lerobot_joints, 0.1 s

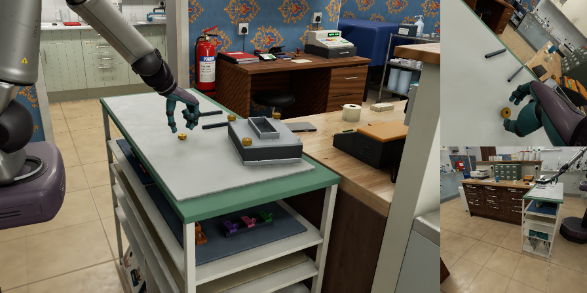R joints 7 19 33 118 -56 15 54, 487 185 909, 0 0 -100, 95 32 0, 38, tips 15 20 125, 24 73 125, 6 73 125, -10 40 66, -22 39 60. Torso joints 610. Base. Camera 217 -825 1294, 33 86 -40, 93 -35 2
{"j1.pos": 6.6, "j2.pos": 19.1, "j3.pos": 33.3, "j4.pos": 117.8, "j5.pos": -55.9, "j6.pos": 14.7, "j7.pos": 53.9, "grip.pos": 39, "thumb_x.pos": 15.2, "thumb_y.pos": 20.5, "thumb_z.pos": 124.6, "index_x.pos": 23.7, "index_y.pos": 73.5, "index_z.pos": 125.4, "middle_x.pos": 6.1, "middle_y.pos": 73.1, "middle_z.pos": 125.3, "ring_x.pos": -9.8, "ring_y.pos": 40.2, "ring_z.pos": 66.0, "little_x.pos": -21.5, "little_y.pos": 39.1, "little_z.pos": 59.8, "t1.pos": 609.7, "forward.pos": 0.0, "left.pos": 0.0, "turn_left.pos": 0.0}

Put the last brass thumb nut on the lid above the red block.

{"j1.pos": 0.2, "j2.pos": 20.3, "j3.pos": 25.7, "j4.pos": 118.8, "j5.pos": -63.4, "j6.pos": 11.0, "j7.pos": 61.8, "grip.pos": 40, "thumb_x.pos": 15.5, "thumb_y.pos": 20.6, "thumb_z.pos": 124.8, "index_x.pos": 23.7, "index_y.pos": 73.8, "index_z.pos": 125.5, "middle_x.pos": 6.0, "middle_y.pos": 73.1, "middle_z.pos": 125.5, "ring_x.pos": -10.1, "ring_y.pos": 40.2, "ring_z.pos": 66.5, "little_x.pos": -21.2, "little_y.pos": 38.5, "little_z.pos": 59.5, "t1.pos": 609.6, "forward.pos": -0.2, "left.pos": -0.1, "turn_left.pos": 0.0}
